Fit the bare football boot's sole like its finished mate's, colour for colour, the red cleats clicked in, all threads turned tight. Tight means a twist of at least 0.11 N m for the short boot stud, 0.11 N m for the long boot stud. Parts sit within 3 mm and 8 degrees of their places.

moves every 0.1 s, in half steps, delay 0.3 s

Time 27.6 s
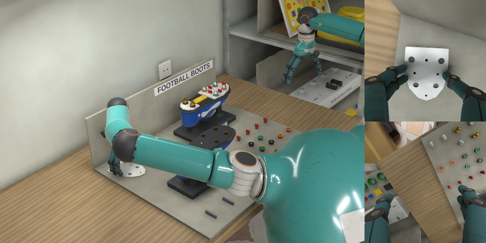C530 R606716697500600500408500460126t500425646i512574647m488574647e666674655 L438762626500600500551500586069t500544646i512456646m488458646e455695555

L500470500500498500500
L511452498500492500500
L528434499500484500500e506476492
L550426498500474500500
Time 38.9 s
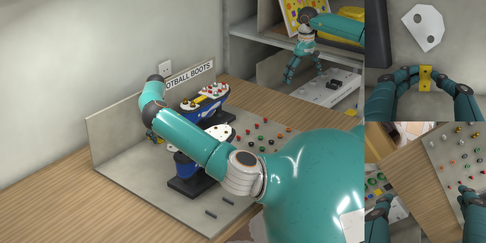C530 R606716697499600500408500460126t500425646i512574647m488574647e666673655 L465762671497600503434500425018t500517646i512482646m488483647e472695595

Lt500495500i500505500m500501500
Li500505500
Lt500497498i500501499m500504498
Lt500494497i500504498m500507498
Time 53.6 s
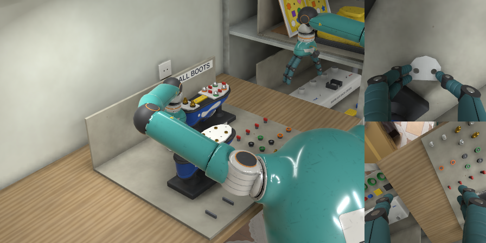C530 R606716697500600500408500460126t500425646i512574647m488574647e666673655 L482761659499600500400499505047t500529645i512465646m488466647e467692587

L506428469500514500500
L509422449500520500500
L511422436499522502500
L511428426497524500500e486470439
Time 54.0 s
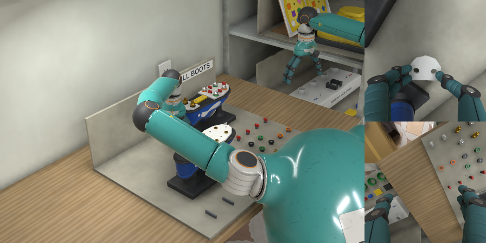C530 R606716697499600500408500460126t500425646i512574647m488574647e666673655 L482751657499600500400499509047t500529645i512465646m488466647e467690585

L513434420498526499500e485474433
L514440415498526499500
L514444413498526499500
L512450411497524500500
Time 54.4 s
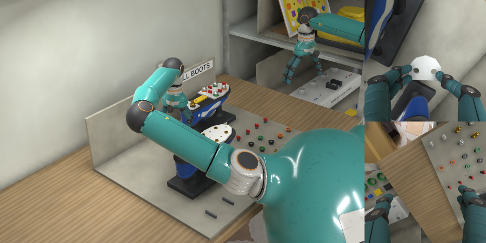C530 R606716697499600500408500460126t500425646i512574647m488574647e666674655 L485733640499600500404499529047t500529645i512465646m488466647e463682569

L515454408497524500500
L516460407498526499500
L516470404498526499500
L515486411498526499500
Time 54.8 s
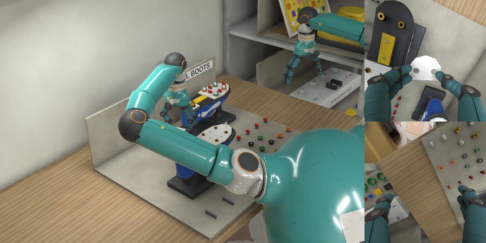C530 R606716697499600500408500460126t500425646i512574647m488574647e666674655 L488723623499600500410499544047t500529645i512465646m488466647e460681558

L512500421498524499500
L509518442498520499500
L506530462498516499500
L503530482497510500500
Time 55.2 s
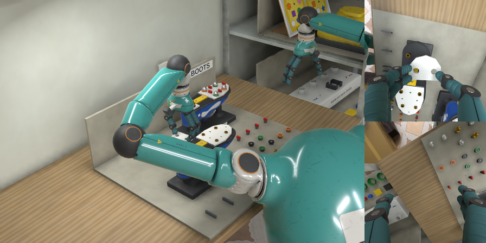C530 R606716697499600500408500460126t500425646i512574647m488574647e666674655 L491718601499600500422499563047t500529645i512465646m488466647e458685540

L502522494
L500512500
L500504500
hold
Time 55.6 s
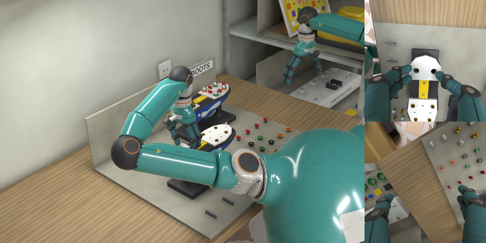C530 R606716697499600500408500460126t500425646i512574647m488574647e666674655 L492724596499600499427499569047t500529645i512465646m488466647e457688535

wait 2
L502504504501500498500
L504508508502500497500
L502508507
L500506503
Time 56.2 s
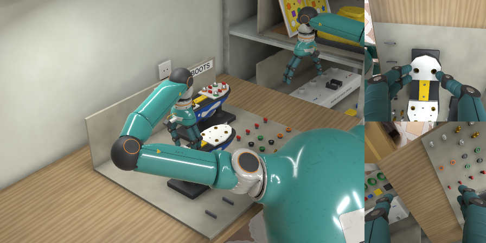C530 R606716697499600500408500460126t500425646i512574647m488574647e666673655 L492725596499600499427500569047t500529645i512465646m488466647e457688535

L502506501
L500508500
L500508500
L500506500
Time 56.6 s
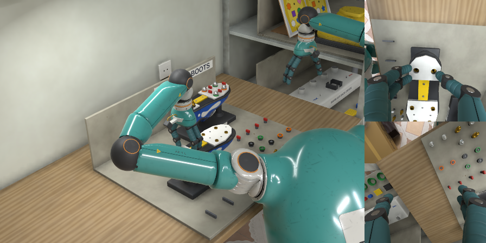C530 R606716697500600500408500460126t500425646i512574647m488574647e666673655 L493726597500600500427500569047t500529645i512465646m488466647e457689535

L500506500
L500506500
hold
hold
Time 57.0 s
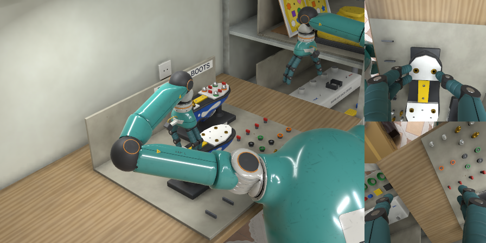C530 R606716697499600500408500460126t500425646i512574647m488574647e666673655 L493728597500600500427500569047t500529645i512465646m488466647e457689535

hold
Lt500494498i500505499m500505499
Lt500501500i500501500m500501500
Lt500508500i500497500m500497500
Lt500511500i500495500m500495500
hold
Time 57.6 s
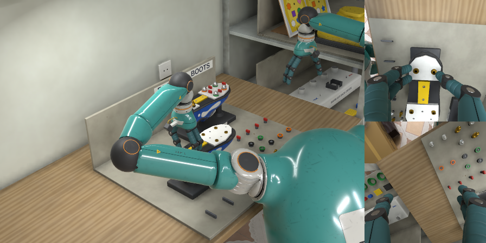C530 R606716697499600500408500460126t500425646i512574647m488574647e666673655 L493728597500600500427500569047t500530645i512466646m488466647e457689535

hold
hold
hold
hold
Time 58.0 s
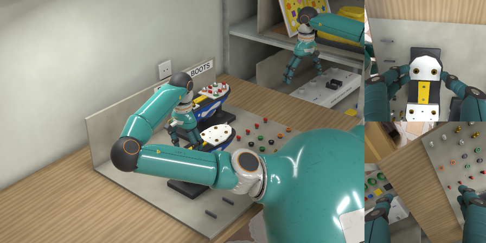C530 R606716697499600500408500460126t500425646i512574647m488574647e666673655 L493728597500600500427500569061t500539645i512462646m488462647e457689535

hold
L500488500
L497476498
L483472492
L465476483
L442480474
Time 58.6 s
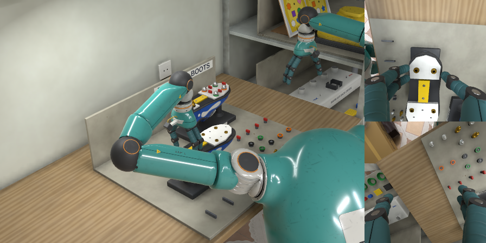C530 R606716697499600500408500460126t500425646i512574647m488574647e666673655 L493726597500600500427500569062t500540645i512461646m488461647e457689535

L423486466
L412492463
L411498462
L418504463
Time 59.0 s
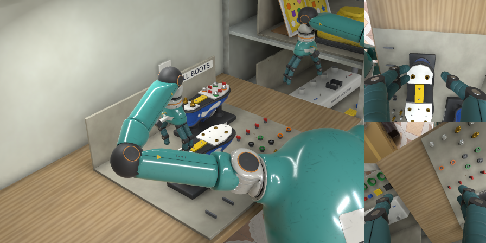C530 R606716697499600500408500460126t500425646i512574647m488574647e666673655 L481721591501600500427500569062t500540645i512461646m488461647e457692527

L427508467
L441512475
L456518482
L474518488
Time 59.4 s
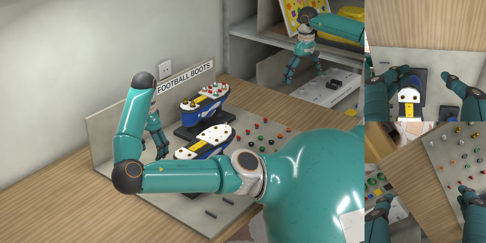C530 R606716697499600500408500460126t500425646i512574647m488574647e666673655 L465722584501600500427500569062t500540645i512461646m488461647e459696519

L489516494
L496510499
hold
hold
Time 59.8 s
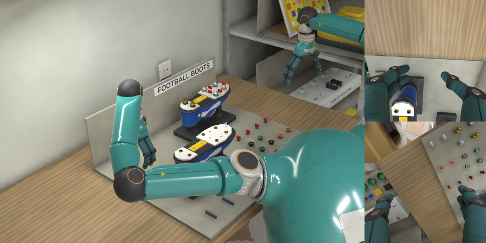C530 R606716697499600500408500460126t500425646i512574647m488574647e666673655 L457725580501600500427501569062t500540645i512461646m488461647e461698513

hold
B497502503
B489509510
B478517521
B468523529
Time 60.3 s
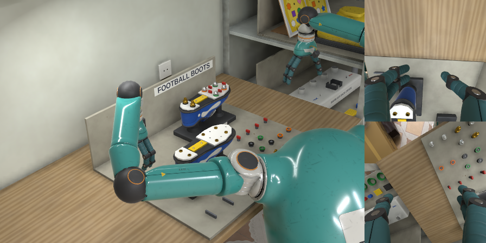C530 R605716697499600500408500460126t500425646i512574647m488574647e666673655 L456726580500600500427500568062t500540645i512461646m488461647e461698512

B463526533
B464526532
B470522528
B480515519
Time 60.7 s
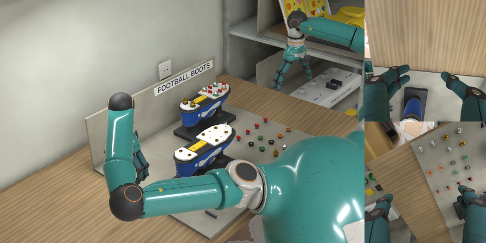C530 R590716682500600500412500453126t500425646i512574647m488574647e654673645 L451726554501600500422500562062t500540645i512461646m488461647e460698487

B492506508
hold
hold
hold
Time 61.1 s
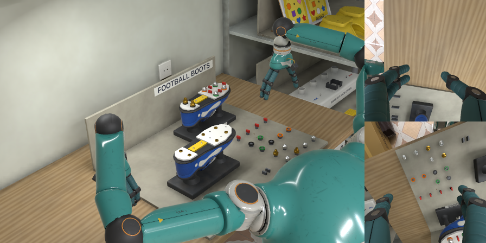C530 R579715669500600501415500448126t500425646i512574647m488574647e645673637 L448726532501600501418500557062t500540645i512461646m488461647e461698467

hold
hold
hold
hold
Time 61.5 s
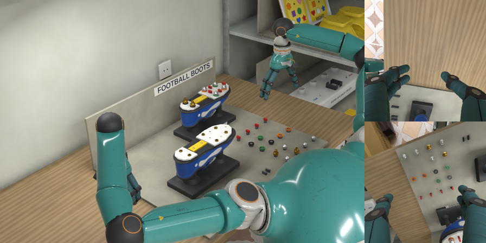C530 R579716671499600500415500448126t500425646i512574647m488574647e645674638 L448726535500600500418500558062t500540645i512461646m488461647e461698468

hold
hold
hold
hold
hold
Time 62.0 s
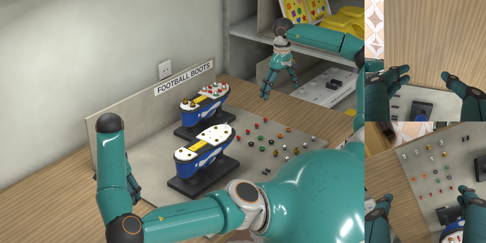C530 R579716671499600500415500448126t500425646i512574647m488574647e645673638 L448726534500600500418500558062t500540645i512461646m488461647e461698468

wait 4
R497502498500498500500t500508500i500492500m500492500
R492504497500496500500t500512500i500488500m500488500
R489508494500494500500t500511500i500489500m500489500
R488510493500492500500t500508499i500490499m500490499
R483512492500490500500t500507500i500489500m500489500
R482516491500490500500t500506500i500489500m500489500
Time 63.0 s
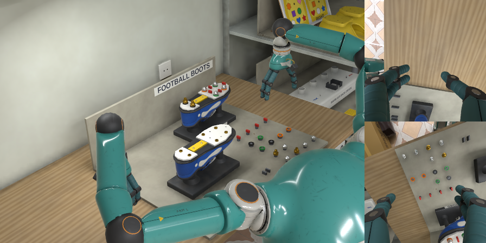C530 R579716670499600500415500447116t500433646i512566647m488566647e645674638 L448726534500600500418500558062t500540645i512461646m488461647e461698468

R480522490500490500500t500506500i500488500m500488500
R477524490500490500500t500507500i500489496m500489496
R476528489500490500500t500508499i500489491m500489491
R474532488500490500500t500508500i500487485m500487485
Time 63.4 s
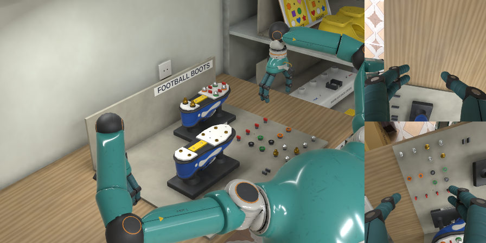C530 R575720668500600500420500440091t500443646i512551647m488551647e642674639 L448726534500600500418500558062t500540645i512461646m488461647e461698468

R474534488500490500500t500509497i500488488m500488488
R475532486500490500500t500509493i500489493m500489493
R475534486500490500500t500509489i500490497m500490497
R476536489500490500500t500512487i500494499m500494499
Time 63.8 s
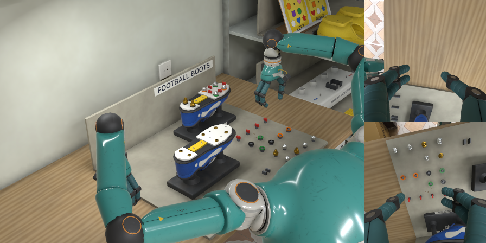C530 R569726666500600500425500434064t500452645i512534635m488534635e639676640 L448726534500600500418500558062t500540645i512461646m488461647e461698468

R476536489500490500500t500511491i500495500m500495500
R477536487500490500500t500508495i500497500m500497500
R478536489500490500500t500506498
R478536489499490502500t500505500
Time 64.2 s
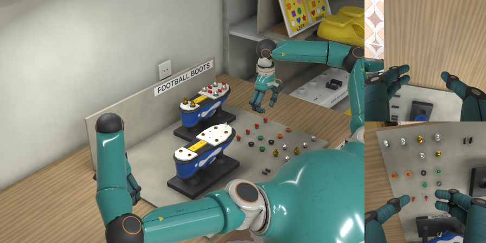C530 R565733663500600500429500429042t500465634i512524631m488524631e636678641 L448726534500600500418500558062t500540645i512461646m488461647e461698468

R480534490499490502500t500504500e485504503
R482532491500492500500t500506499i500497499m500497499
R482530491500492500500t500502500i500499500m500499500
R483530492500490500500t500503499i500497499m500497499
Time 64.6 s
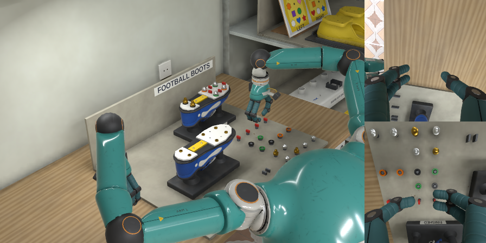C530 R559742660500600500436500424029t500475629i512521631m488521631e632680643 L448726534500600500418500558062t500540645i512461646m488461647e461698468

R486526495502490501500t500500501i500501500m500501500
R489524494500490500500
R491522496500490500500
R491520496500490500500
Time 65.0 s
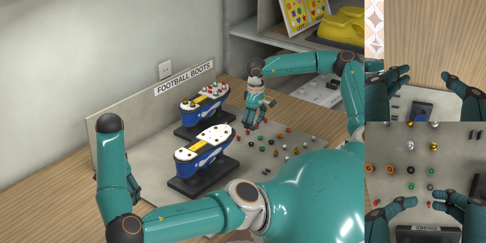C530 R556748659500600500440500420024t500478629i512520630m488520630e629682644 L448726534500600500418500558062t500540645i512461646m488461647e461698468

R492518497500490500500
R494516498500490500500
R497512498500492500500
R498510499500494500500
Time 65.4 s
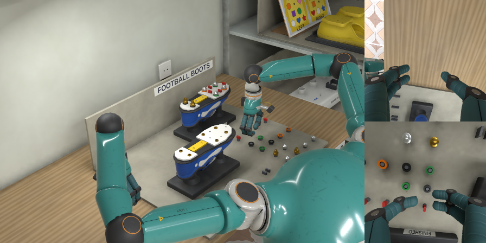C530 R554753658500600500446500416025t500478630i512520630m488520630e627684645 L448726534500600500418500558062t500540645i512461646m488461647e461698468

R498508499
hold
R500502500
hold
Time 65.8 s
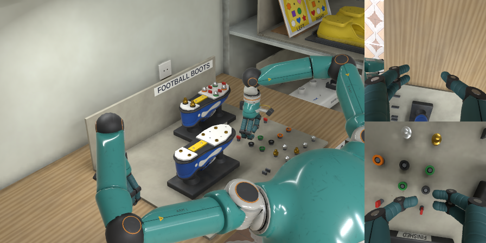C530 R553755657500600500452500412025t500478630i512521630m488521630e626685645 L448726534500600500418500558062t500540645i512461646m488461647e461698468

hold
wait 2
R500516500
R500530500
R501536498
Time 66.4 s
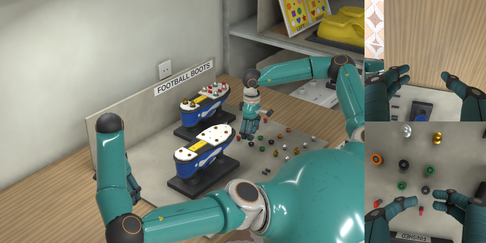C530 R553756657500600500452500412025t500478630i512521630m488521630e626685645 L448726534500600500418500558062t500540645i512461646m488461647e461698468

R500534500
R500526500
R500514500
hold
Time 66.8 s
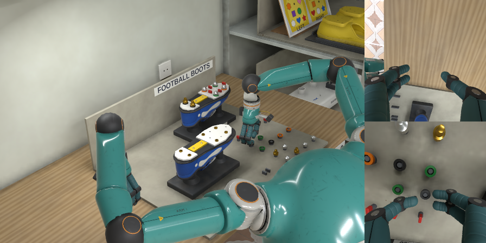C530 R553763657500600500452500412025t500478630i512521630m488521630e625688646 L448726534500600500418500558062t500540645i512461646m488461647e461698468

R500502500
hold
hold
hold
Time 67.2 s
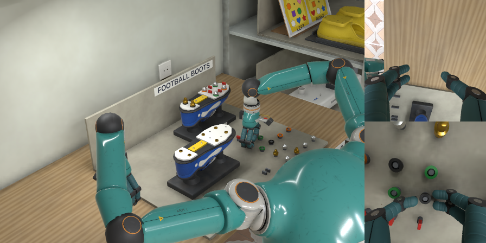C530 R553765657500600500452500412025t500478630i512521630m488521630e625689647 L448726534500600500418500558062t500540645i512461646m488461647e461698468

Rt500505500i500496501m500496501
hold
Rt500505500i500495500m500495500
Rt500503500i500495500m500495500
Rt500503500i500495500m500495500
Rt500503500i500495500m500495500
Rt500498500i500497500m500499500
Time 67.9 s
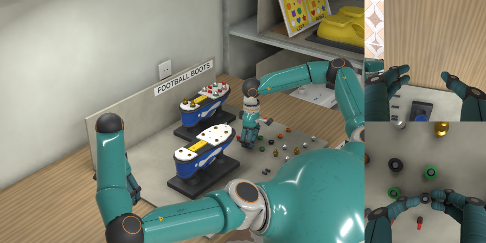C530 R553765657500600500452500412016t500483630i512516631m488516631e625689647 L448726534500600500418500558062t500540645i512461646m488461647e461698468

Rt500501498i500498498m500498498
Rt500503497i500497497m500497497
Ri500498498
Rt500504498m500497499
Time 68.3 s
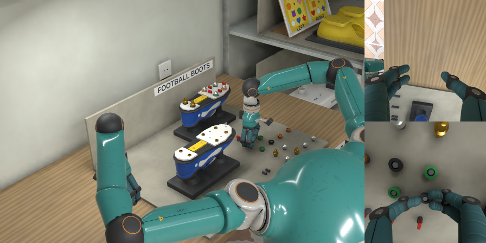C530 R553765657500600500452500412012t500484630i512513632m488514632e625689647 L448726534500600500418500558062t500540645i512461646m488461647e461698468

hold
hold
R500498500
R500492500
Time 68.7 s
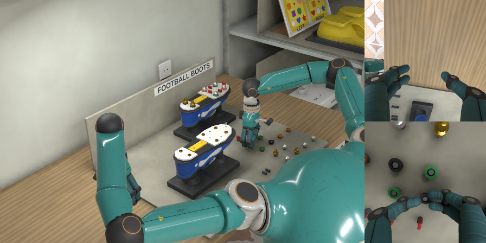C530 R553765657500600500452500412012t500484629i512513630m488513631e625689647 L448726534500600500418500558062t500540645i512461646m488461647e461698468

R500478500
R500462500
R495438496
R492418491e499462484
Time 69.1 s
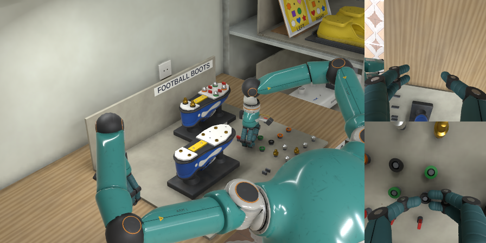C530 R553764657500600500452500412012t500484629i512513630m488513631e625688646 L448726534500600500418500558062t500540645i512461646m488461647e461698468

R483408479
R474408468
R464412458
R454422448
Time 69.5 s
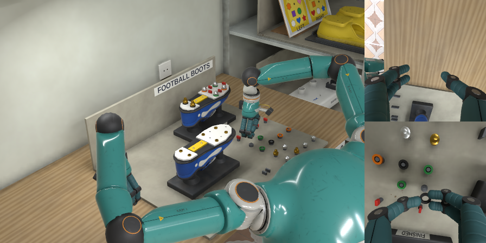C530 R552752656500600500452500412012t500484629i512513630m488513631e626684645 L448726534500600500418500558062t500540645i512461646m488461647e461698468

R446434439
R441446432
R436458429e440470467
R434468425
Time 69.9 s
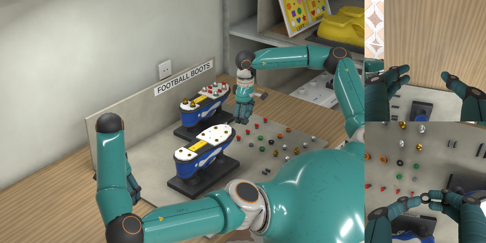C530 R543731646500600500452500412012t500484629i512513630m488513631e616674639 L448726534500600500418500558062t500540645i512461646m488461647e461698468

R433476423
R431484422
R432492421
R432498421m500496498
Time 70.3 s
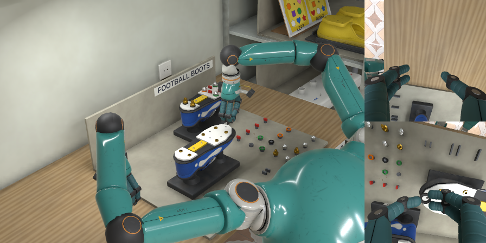C530 R529722629501600500452500412012t500484629i512513630m488513631e602668631 L448726534500600500418500558062t500540645i512461646m488461647e461698468

R432504421
R431510422
R436514429
R445516438
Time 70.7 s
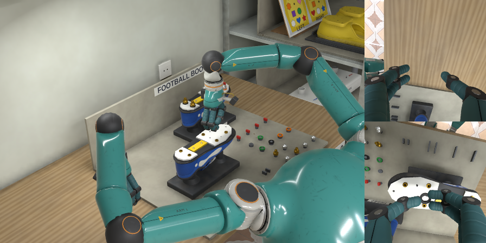C530 R514721612501600500452500412012t500484629i512513630m488513631e586668621 L448726534500600500418500558062t500540645i512461646m488461647e461698468

R458520450
R468520463
R478518476
R488516486
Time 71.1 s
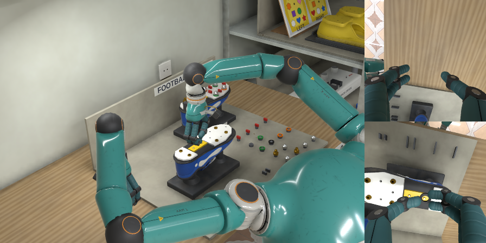C530 R501724597501600500452500412012t500484629i512513630m488513631e573671611 L448726534500600500418500558062t500540645i512461646m488461647e461698468

hold
R500504500
hold
hold
